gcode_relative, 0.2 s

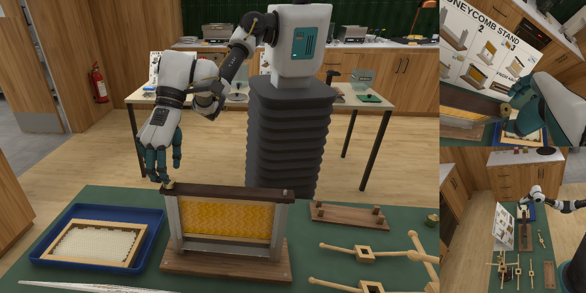R 552 -470 277, 0 2 -100, 90 -44 -1, 42, tips 15 18 125, 24 75 126, 6 76 126, -10 40 66, -22 39 59. Base. Camera 1013 -395 599, -86 7 -50, 9 100 -2

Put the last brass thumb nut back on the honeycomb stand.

G91 G1 X-18.2 Y5.9 Z3.1 A-0.2 B-0.1 C0.5 S42.2
